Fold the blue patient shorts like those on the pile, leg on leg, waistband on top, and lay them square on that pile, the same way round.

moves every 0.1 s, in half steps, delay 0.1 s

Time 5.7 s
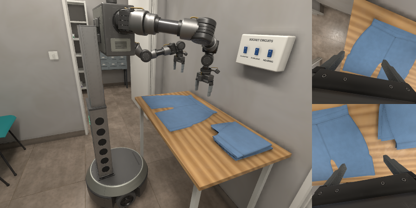C525 R579597505500600500546500411110e554504456 L552587619500600500546500411110e477554609

hold
B501500495
B502500483
B504500467
R500500494 L502500494 B506500451
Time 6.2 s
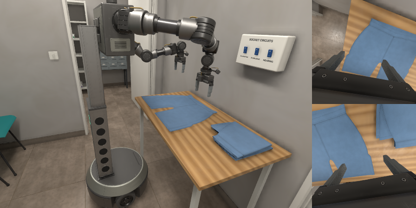C525 R578597499500600500541500409110e550504450 L556587614500600500541500409110e482555607

R501502492 B508500440
R500502494 B509499432
L501498496 B509499431
B508499434
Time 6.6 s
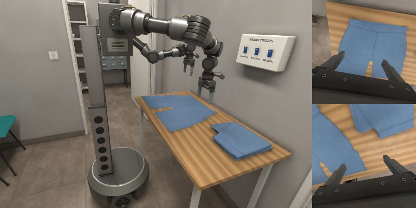C525 R570598464500600500520500402110e535504427 L575587581500600500520500402110e498554594

B507500440
B506500451
L499500504 B505500465
B503500480
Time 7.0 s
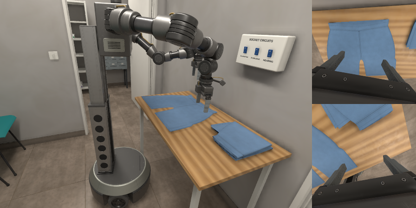C525 R561598446500600500507500400110e520504411 L581587561500600500507500400110e509554582

R502500505 L500500506
R502498507 B500500499
L498500506 B500500498
B501500496
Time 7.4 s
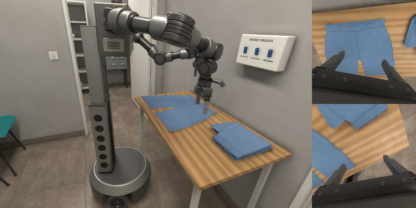C525 R561597446500600500506500400110e518504411 L582587561500600500506500400110e510554581

B501500494
B501500492
B501500491
B501500490
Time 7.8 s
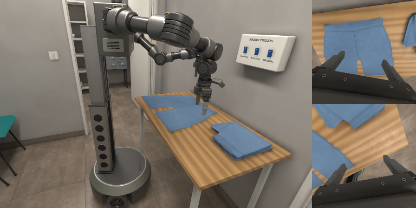C525 R560598442500600500504500400110e516504409 L583587557500600500504500400110e511554579

B501500489
B502500487
R500500500 B502500486
B502500485
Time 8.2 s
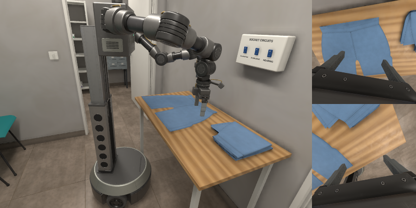C525 R556597437500600500500500400110e512504405 L584587551500600500500500400110e514554576

B502500485
B502500484
B502500484
B502500483
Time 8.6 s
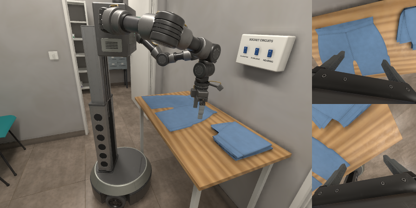C525 R553598432500600500496500400110e507504401 L585587544500600500495500400110e516554572

B502500482
B502500482
B503500482
B503500483
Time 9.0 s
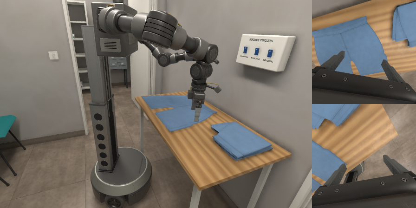C525 R548598425500600500490500400110e500504397 L587587535500600500490500400110e519554567

B502500483
B502500483
B502500483
B502500484
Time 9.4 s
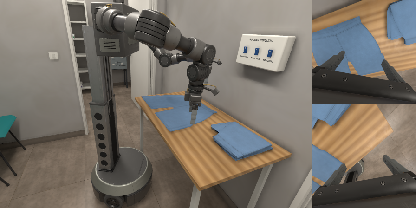C525 R543597419500600500485500401110e494504394 L587587527500600500485500401110e522554562

B502500485
B502500485
B502500486
B502500488
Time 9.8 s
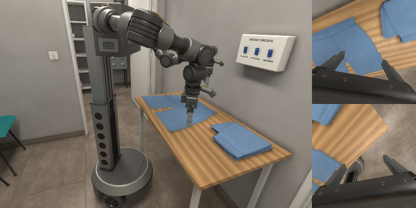C525 R539598413500600500481500402110e488504391 L588587520500600500480500402110e523554558

B501500489
B501500490
B501500491
B501500493
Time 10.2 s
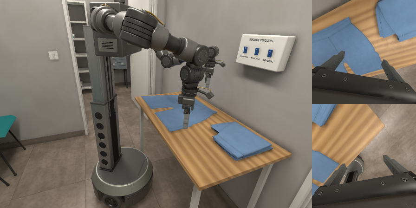C525 R535597410500600500478500403110e484504389 L588587515500600500478500403110e525554555

B501500495
B501500496
hold
hold
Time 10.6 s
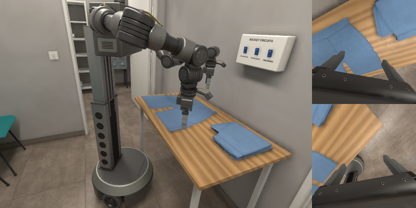C525 R534598409500600500476500403110e483504388 L588587513500600500476500403110e525554554

hold
hold
hold
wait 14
B499500498
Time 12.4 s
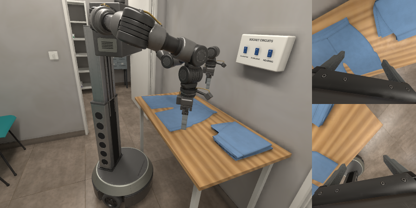C525 R534598409500600500476500403110e483504388 L588587513500600500476500403110e525554554

B498500494
B497500489
B497500486
B497500485
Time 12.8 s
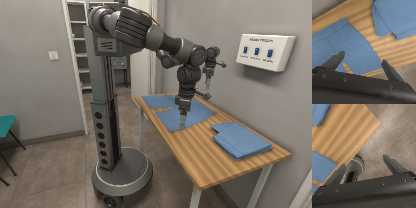C525 R530597406500600500474500403110e478504387 L586587509500600500474500404110e525554551

B497500488
B498500492
B499500496
hold
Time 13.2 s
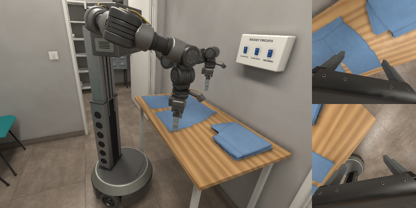C525 R525598404500600500471500404110e473504386 L584587505500600500471500404110e524554549

hold
hold
hold
hold
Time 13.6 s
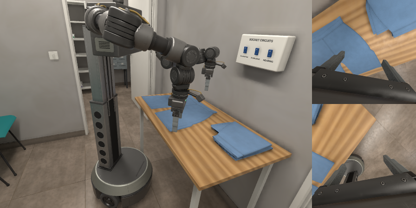C525 R525598404500600500471500404110e473504386 L584587505500600500471500404110e524554549

hold
hold
hold
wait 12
R505500504501498498500
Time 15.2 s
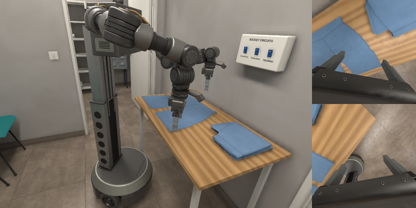C525 R525598404500600500471500404110e473504386 L584587505500600500471500404110e524554549

R520502511498494493500
R542504525497488484500e512518508
R566502542497480478500e511524510
R587500555496476469500e516532514
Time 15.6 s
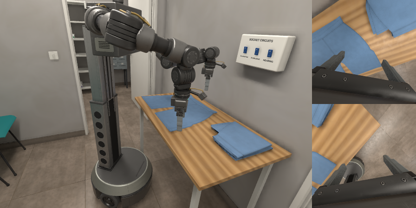C525 R533598409510600499480501402110e475507388 L584587505500600500471500404110e524554549

R607492570495472460500e519542519
R618482583492474455500e519552524
R625468591490476448500e520560528
R627452592490482444500e516570533
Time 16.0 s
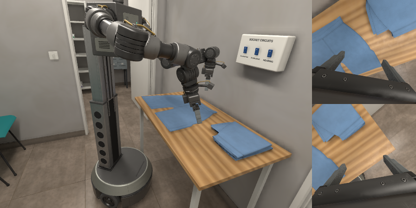C525 R558595426541591499500499400110e480517393 L584587505500600500471500404110e524555549

R618436583490492444500e511576536
R606422568488504443500e507584542
R583416541488516449500e500588544
R559418512489528458500e492590548
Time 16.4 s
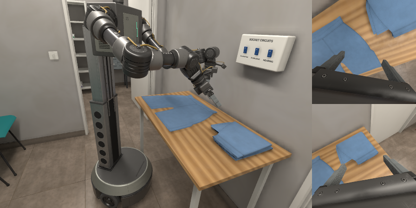C525 R582577440575566489494490401110e482534402 L584587505500600500471500404110e524555549

R528432480491540471500e484592552
R495452452495550484500e477590554
R465478431499556497500e471586554
R442502417510562508500e467578552
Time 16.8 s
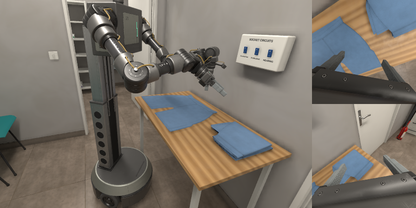C525 R581569432572558464463489408110e478553414 L584587505500600500471500404110e524554549

R422526412523568512500e467566548
R410546418532566517500e467556541
R402560435535560521500e466548539
R400566453536552523500e467540535
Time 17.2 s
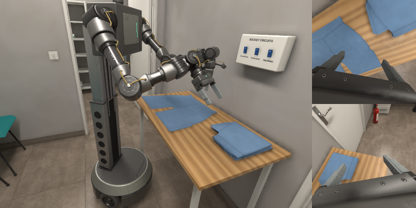C525 R563578415543576451426499433110e470567425 L584587505500600500471500404110e524554549

R404564471535544522500e471534530
R418556487531536519500e474528525
R434546494526528515500e479520518
R454532499518518510500e485512512
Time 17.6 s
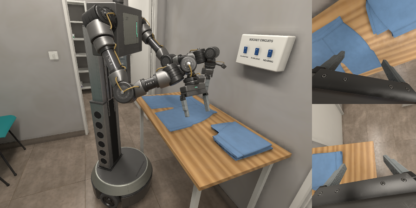C525 R546590411520591463411501455110e465573431 L584587505500600500471500404110e524554549

R475516500508510507500
hold
hold
R500500500
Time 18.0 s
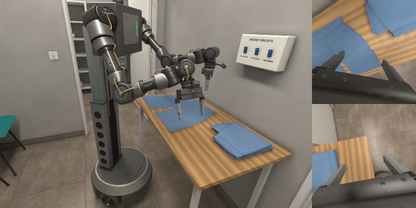C525 R543592411515593466409500459110e464574431 L584587505500600500471500404110e524554549

B500500502
B500500505
B499500510
B499500516
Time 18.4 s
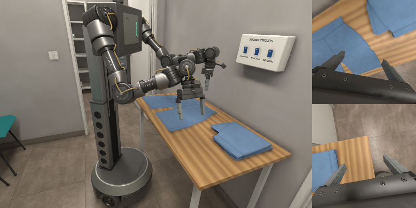C525 R545592413516593466410500457110e465574432 L585587508500600500473500404110e524554550

B499500521
R501498504 B499500525
R501500503 L501500503 B498500529
B498500534
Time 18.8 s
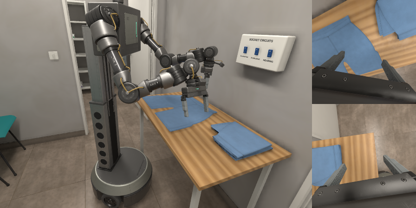C525 R554592423518593467413500450110e472574435 L586587521500600500481500402110e522554557

B498500539
R499498502 B497500543
B497500547
L499500502 B497500552
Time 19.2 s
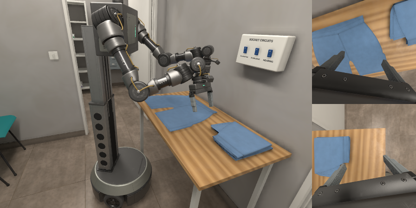C525 R565592438522593470420500441110e484574441 L586587539500600500492500400110e517554570

R501500503 B497500555
R501500503 L499500502 B496500558
B496500562
B496500565
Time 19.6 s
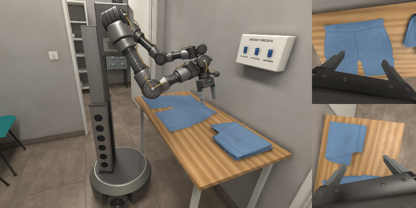C525 R579592464527593474431500427110e498574453 L581587567500600500510500400110e508555585

L497498501 B496500569
B496500573
L499500502 B496500575
B495500577
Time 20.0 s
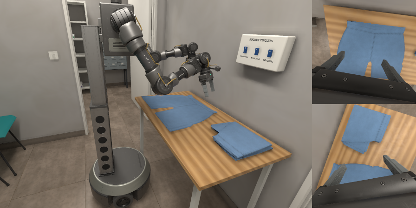C525 R589592499532593480448500414110e513574470 L569587600500600500531500405110e494555601

B495500578
B495500581
B495500584
R499500502 L497500501 B495500584
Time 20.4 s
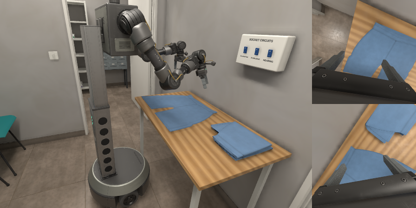C525 R591592544536593490474500404110e524574493 L544587636500600500556500417110e475555615

B495500585
B495500587
R498498499 B494500587
B494500589
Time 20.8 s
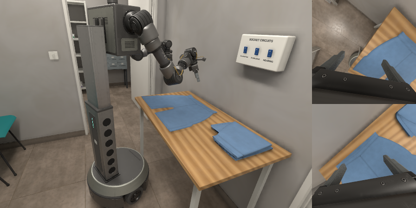C525 R583592581538593498496500400110e530574519 L517587660500600500573500432110e450555625

B494500589
B495500588
B495500587
B495500585
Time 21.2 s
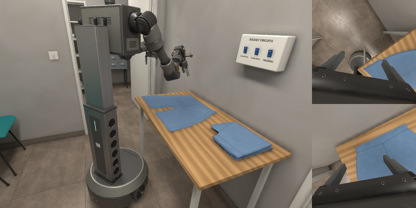C525 R563592619537593508522500402110e529574546 L479587678500600500588500453110e424555628

B494500586
B495500585
B495500582
B495500580
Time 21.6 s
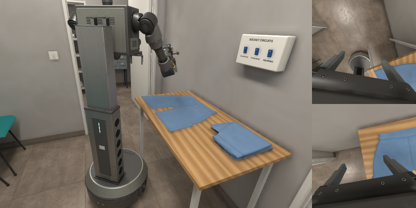C525 R536592651534593517546500411110e521574571 L439587687500600500597500477110e399555624

B495500578
B495500577
B495500574
B495500569
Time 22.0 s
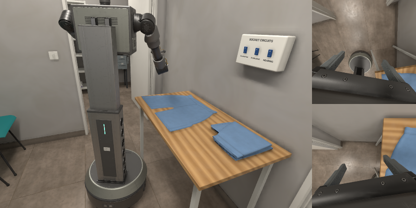C525 R505592673529593524565500424110e508574591 L403587686500600500600500499110e378555615

B496500567
B496500564
L502500501 B496500561
B496500557
